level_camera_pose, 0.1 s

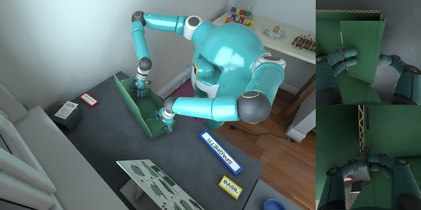R -145 793 721, -34 91 -26, 54 -4 -84, 0, tips 0 -10 128, 12 5 129, -12 6 130. L 28 766 507, -16 96 24, 52 28 -81, 46, tips 0 32 130, 12 -31 131, -12 -31 131. Base. Camera 838, 0 77 64, 100 -1 0
R464698430466591474554496416000t500500500i500500500m500500500 L507692377484596524552528419046t500500500i500500500m500500500 B500500500

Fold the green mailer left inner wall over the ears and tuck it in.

R463698431466591475554496416000t500498500i500502500m500502500 L507692376485596523552528419045t500500501i500501500m500501500
